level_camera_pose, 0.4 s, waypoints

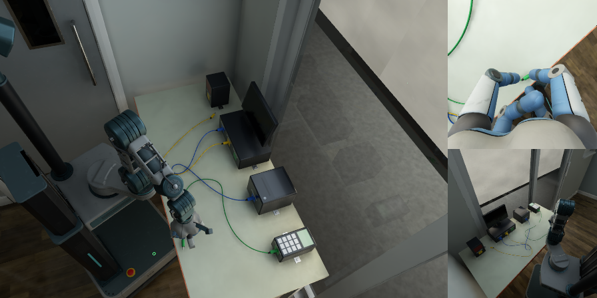R -70 1229 427, 5 100 -4, -95 4 -31, 21, tips 0 -20 157, 31 0 157, 0 20 157, 24 0 98. Base. Camera 2124, 4 83 56, 100 -5 0
R483807357505600496405504469021t500500500i500500500m500500500r500500500 B500500500

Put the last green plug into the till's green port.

R476814360500600503401500489021i501500500
